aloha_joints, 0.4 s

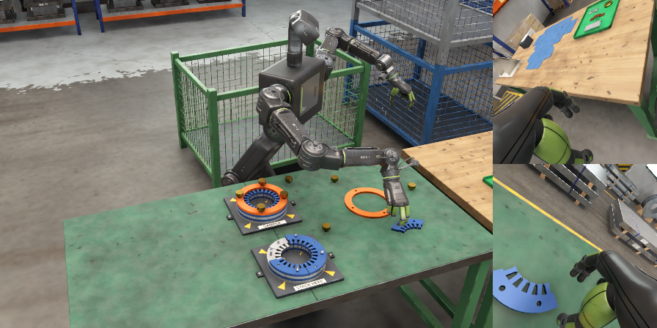R joints 74 32 -87 80 41 -85 97, 602 -229 70, 0 0 -100, 72 -70 0, 58, tips 15 10 124, 24 84 126, 6 83 126, -10 40 66, -21 40 59. L joints 68 111 -78 123 72 -44 31, 345 487 168, 1 1 -100, -99 -16 -1, 58, tips 15 -10 124, 24 -84 126, 7 -83 125, -10 -40 66, -21 -40 59. Torso joints 445. Base. Camera 977 -1740 1217, -48 70 -53, 83 56 -1
[1.180, 1.944, -1.367, 2.144, 1.264, -0.766, 0.538, 0.61, 0.015, -0.010, 0.124, 0.024, -0.084, 0.126, 0.007, -0.083, 0.125, -0.010, -0.040, 0.066, -0.021, -0.040, 0.059, 1.300, 0.563, -1.526, 1.401, 0.713, -1.491, 1.692, 0.61, 0.015, 0.010, 0.124, 0.024, 0.084, 0.126, 0.006, 0.083, 0.126, -0.010, 0.040, 0.066, -0.021, 0.040, 0.059, 0.445, 0.000, 0.000, 0.000]

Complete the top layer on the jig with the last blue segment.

[1.180, 1.945, -1.367, 2.148, 1.261, -0.767, 0.542, 0.61, 0.015, -0.009, 0.124, 0.024, -0.084, 0.126, 0.007, -0.084, 0.125, -0.010, -0.040, 0.066, -0.021, -0.040, 0.059, 1.293, 0.391, -1.559, 1.219, 0.704, -1.400, 1.650, 0.61, 0.015, 0.010, 0.124, 0.024, 0.084, 0.126, 0.006, 0.083, 0.126, -0.010, 0.040, 0.066, -0.021, 0.040, 0.059, 0.445, 0.000, 0.000, 0.000]
